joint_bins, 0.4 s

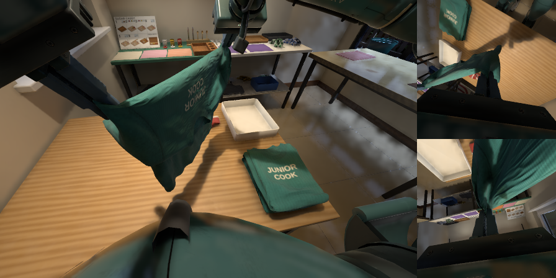R joints 115 38 -91 97 -109 76 -119, 594 -153 1191, 74 3 -67, -2 100 3, 4. L joints 133 46 -82 126 124 -84 101, 296 88 1195, 25 -28 -93, -20 92 -33, 3. Torso joints 378. Base. Head -10 46. Camera 108 -14 1307, 68 -12 -72, -17 -99 0

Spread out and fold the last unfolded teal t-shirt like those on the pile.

128 122 124 123 125 128 113 0 129 89 129 115 153 148 165 14 128 128 128 128 128 128
